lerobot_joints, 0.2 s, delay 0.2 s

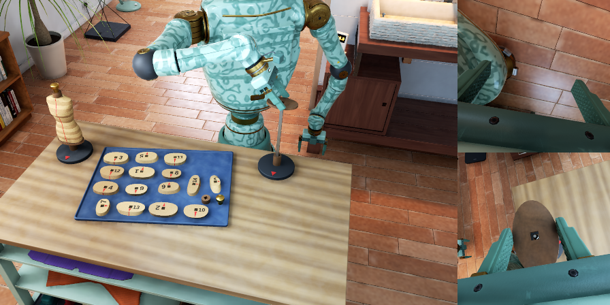R joints 99 40 -79 120 -119 74 5, 463 -31 1125, 34 55 -77, 85 -53 0, 58. L joints 7 37 -103 54 -18 -21 100, 12 359 462, 0 0 -100, 47 88 0, 110. Torso joints 338. Base. Camera 1489 -498 1862, -73 21 -65, 27 96 0
{"right_j1.pos": 99.1, "right_j2.pos": 40.0, "right_j3.pos": -79.2, "right_j4.pos": 120.2, "right_j5.pos": -119.2, "right_j6.pos": 74.2, "right_j7.pos": 4.7, "right_grip.pos": 53, "left_j1.pos": 7.3, "left_j2.pos": 37.2, "left_j3.pos": -102.9, "left_j4.pos": 53.5, "left_j5.pos": -18.1, "left_j6.pos": -21.2, "left_j7.pos": 99.8, "left_grip.pos": 100, "t1.pos": 338.2, "forward.pos": 0.0, "left.pos": 0.0, "turn_left.pos": 0.0}

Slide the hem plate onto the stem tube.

{"right_j1.pos": 94.7, "right_j2.pos": 40.5, "right_j3.pos": -81.4, "right_j4.pos": 121.3, "right_j5.pos": -123.7, "right_j6.pos": 70.9, "right_j7.pos": 6.4, "right_grip.pos": 47, "left_j1.pos": 7.3, "left_j2.pos": 37.2, "left_j3.pos": -102.9, "left_j4.pos": 53.6, "left_j5.pos": -18.0, "left_j6.pos": -21.2, "left_j7.pos": 99.8, "left_grip.pos": 100, "t1.pos": 338.2, "forward.pos": 0.0, "left.pos": -0.1, "turn_left.pos": 0.0}
